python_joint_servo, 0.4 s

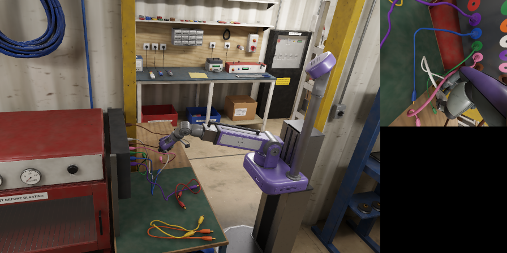R joints 7 102 57 -19 -68 -29, 657 -151 236, -10 -57 -81, 96 15 -22, 15, tips 13 31 121, 25 60 122, 6 61 123, -8 29 64, -17 31 57. Torso joints 703. Base. Camera 988 1286 1157, -28 -85 -45, -96 28 8
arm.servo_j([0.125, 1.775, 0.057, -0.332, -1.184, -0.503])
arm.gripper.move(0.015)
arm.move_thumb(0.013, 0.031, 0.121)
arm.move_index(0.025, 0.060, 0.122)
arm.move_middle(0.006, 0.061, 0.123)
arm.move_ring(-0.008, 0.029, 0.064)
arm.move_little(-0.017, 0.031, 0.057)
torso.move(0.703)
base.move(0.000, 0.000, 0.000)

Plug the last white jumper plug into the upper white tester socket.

arm.servo_j([0.126, 1.880, 0.124, -0.082, -1.314, -1.052])
arm.gripper.move(0.000)
arm.move_thumb(0.019, 0.062, 0.107)
arm.move_index(0.021, 0.045, 0.118)
arm.move_middle(0.005, 0.043, 0.115)
arm.move_ring(-0.008, 0.029, 0.063)
arm.move_little(-0.017, 0.031, 0.058)
